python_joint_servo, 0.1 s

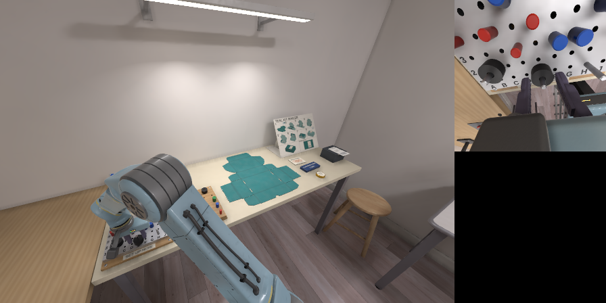R joints -40 36 -2 96 -14 56 23, 476 339 32, 0 0 -100, 0 -100 0, 38. Torso joints 419. Camera 22 147 610, 79 -36 -50, -42 -91 0
arm.servo_j([-0.706, 0.632, -0.030, 1.674, -0.241, 0.975, 0.409])
arm.gripper.move(0.038)
torso.move(0.419)

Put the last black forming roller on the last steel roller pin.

arm.servo_j([-0.686, 0.590, -0.032, 1.656, -0.263, 1.047, 0.366])
